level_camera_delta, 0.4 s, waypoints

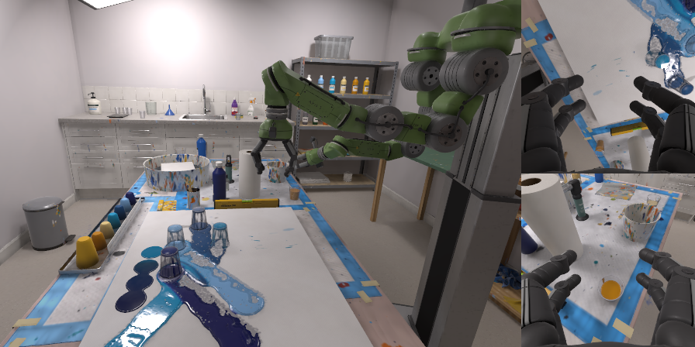R 199 366 1310, -54 50 68, 78 0 63, 77, tips 18 -47 146, 18 47 147, -18 47 147, -18 -47 147. L 49 243 794, 1 100 0, -98 1 19, 62, tips 19 39 146, 18 -39 146, -18 -38 146, -18 39 146. Base. Camera 559, 1 31 95, 100 -3 0

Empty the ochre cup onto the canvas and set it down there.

R537603461500500500501t500500500r500499500 L500500500500500500501t500500500i500500500m500500500r500500500 B500500500
